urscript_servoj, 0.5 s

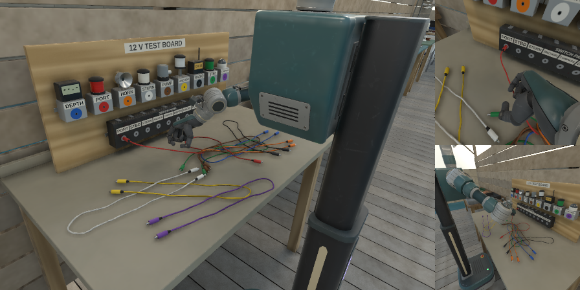R joints 41 50 -70 109 40 -43 68, 489 -57 71, -12 45 -89, 99 10 -9, 14, tips 18 26 106, 17 68 107, 6 44 74, -10 41 66, -22 39 59. Torso joints 756. Base. Camera -170 574 557, 53 -71 -46, -78 -62 5
servoj([0.7109, 0.8792, -1.2198, 1.9005, 0.6997, -0.7507, 1.1848])
rq_move(217)
set_thumb([0.018, 0.026, 0.106])
set_index([0.017, 0.068, 0.107])
set_middle([0.006, 0.044, 0.074])
set_ring([-0.010, 0.041, 0.066])
set_little([-0.022, 0.039, 0.059])
set_torso([0.756])
set_base([0.000, 0.000, 0.0000])

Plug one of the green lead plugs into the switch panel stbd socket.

servoj([0.8740, 0.9525, -1.4769, 1.7435, 1.2953, -0.4143, 0.4017])
set_little([-0.021, 0.039, 0.059])
